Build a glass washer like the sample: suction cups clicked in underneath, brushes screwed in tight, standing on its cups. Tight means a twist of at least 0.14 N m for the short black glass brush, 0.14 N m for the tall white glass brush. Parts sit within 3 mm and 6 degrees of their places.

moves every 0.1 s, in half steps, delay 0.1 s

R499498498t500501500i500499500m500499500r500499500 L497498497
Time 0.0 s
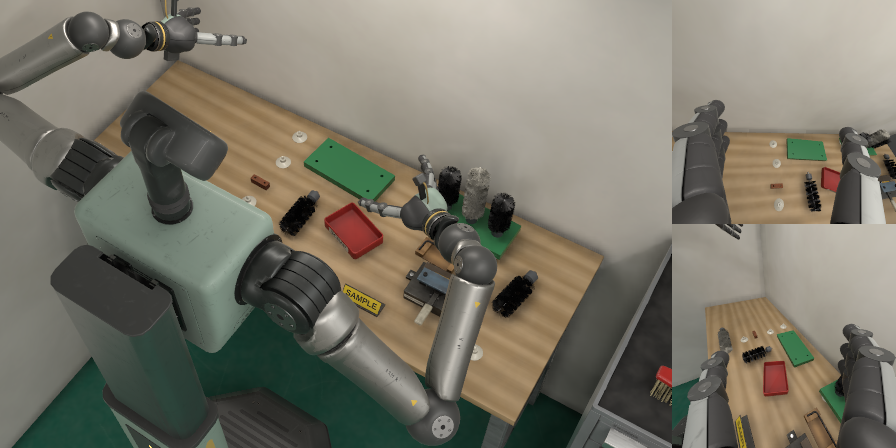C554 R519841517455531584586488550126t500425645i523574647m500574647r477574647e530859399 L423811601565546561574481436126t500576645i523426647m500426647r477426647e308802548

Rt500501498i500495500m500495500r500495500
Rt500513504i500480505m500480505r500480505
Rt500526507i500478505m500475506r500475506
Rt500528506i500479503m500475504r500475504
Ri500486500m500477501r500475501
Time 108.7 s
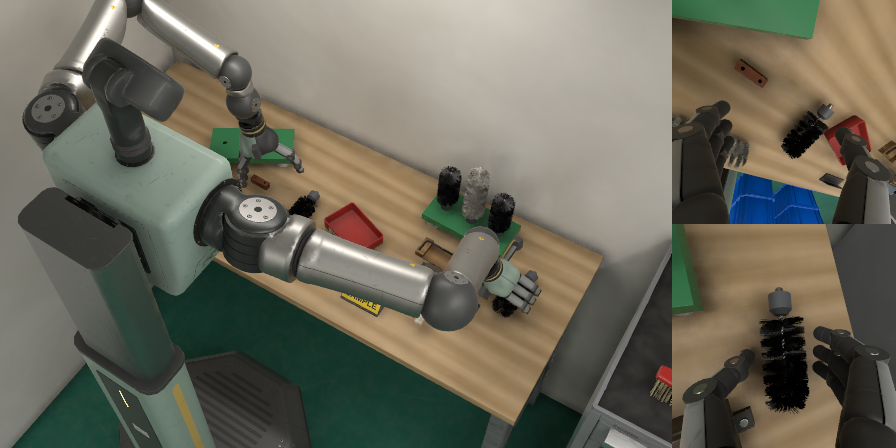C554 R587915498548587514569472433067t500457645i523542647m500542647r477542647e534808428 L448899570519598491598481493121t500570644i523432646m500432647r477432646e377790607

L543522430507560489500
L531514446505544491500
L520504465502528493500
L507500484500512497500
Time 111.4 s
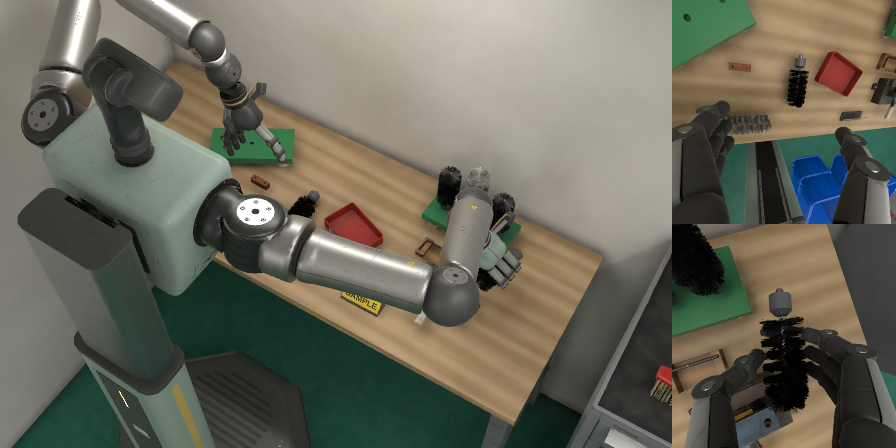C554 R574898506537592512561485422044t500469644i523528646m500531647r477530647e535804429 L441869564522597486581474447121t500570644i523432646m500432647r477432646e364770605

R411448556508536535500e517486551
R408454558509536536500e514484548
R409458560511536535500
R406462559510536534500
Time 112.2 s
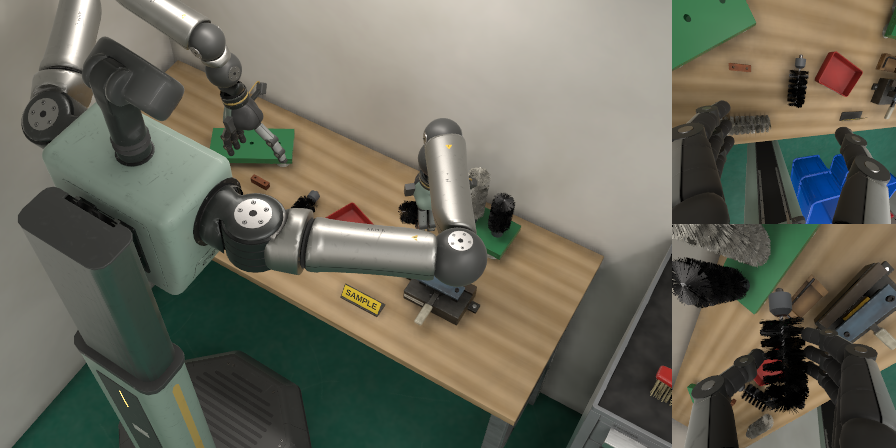C554 R535880532495598519512520403044t500469644i523528646m500531647r477530647e539801446 L441869564522597486581474447121t500570644i523432646m500432647r477432646e364769605

R405478564511534535500e503506529
R406484562511534532500e502508524
R406486565511534532500e502514527
R407490564512534534500e502524527
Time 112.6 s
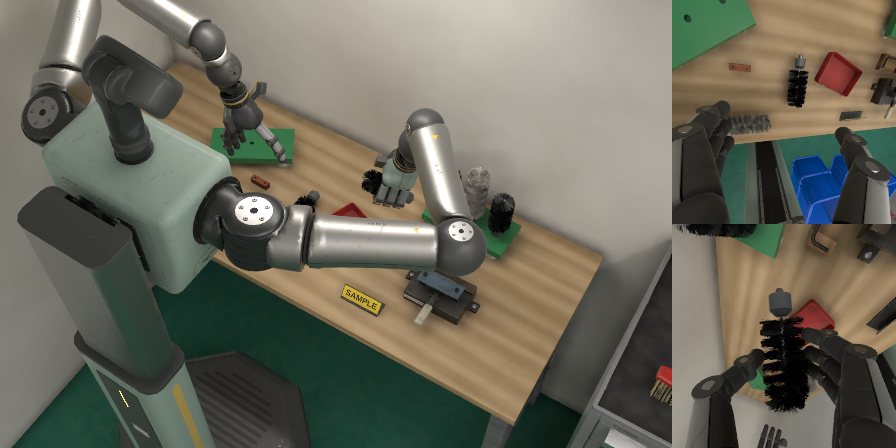C554 R514876546477592530481526405044t500469644i523528646m500531647r477530647e540802452 L442869564522597486581474447121t500570644i523432646m500432647r477432646e364769605

R407492567512534534500e499528524
R407496567512536534500e499530530
R408500568511534532500
R407504569511534532500
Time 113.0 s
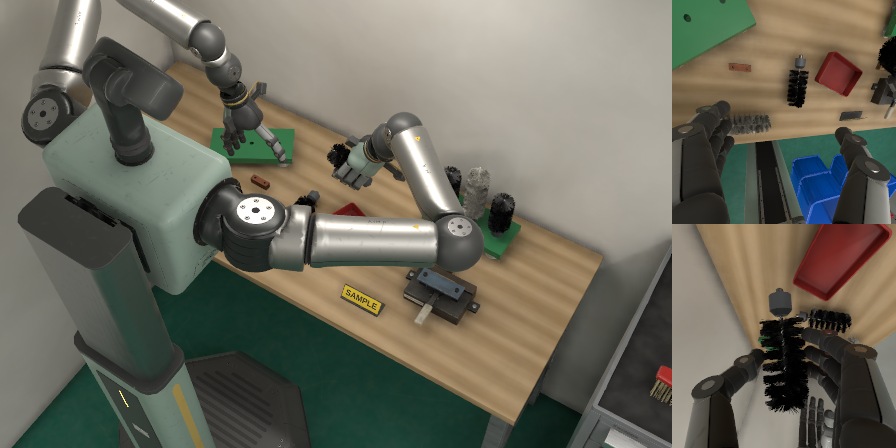C554 R494874561465582545451525416044t500469644i523528646m500531647r477530647e540807457 L441869564522597486581474447121t500570644i523432646m500432647r477432646e364769605

R408506571511534532500
R411512574512534534500
R414516574513534531500
R416522575511534529500
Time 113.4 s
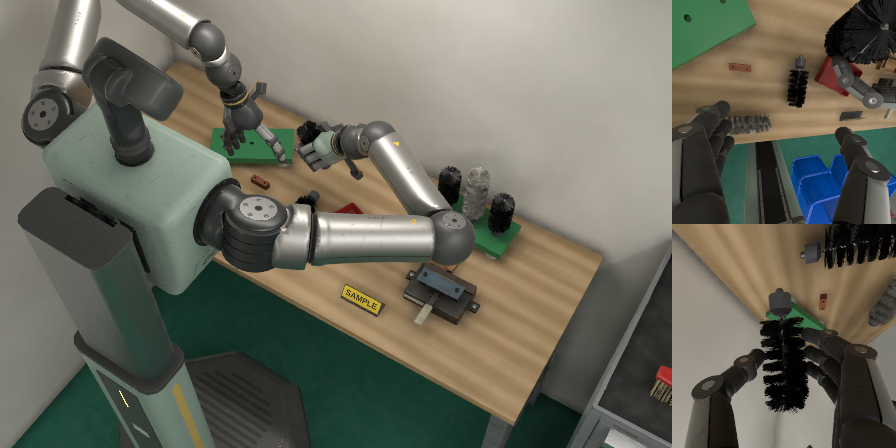C554 R474875577459568560427515433044t500469644i523528646m500531647r477530647e538818467 L441869564522597486581474447121t500570644i523432646m500432647r477432646e364769605

R417528579511532529500e463574562
R425538585509524524500e453570572
R438544585506516513500e450558578
R459542570e457542564
